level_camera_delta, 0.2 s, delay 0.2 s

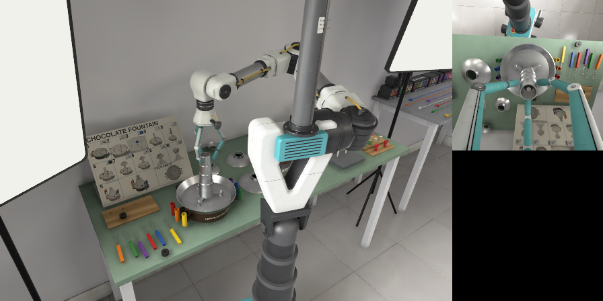R -71 654 1018, -1 100 0, -100 -1 -8, 45, tips 0 -27 199, 24 15 199, -26 16 200. Base. Camera 907, 0 52 85, 100 -1 0

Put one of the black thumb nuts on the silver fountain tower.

R500487499500500500504t500498500i502501500m499500500 B500500500
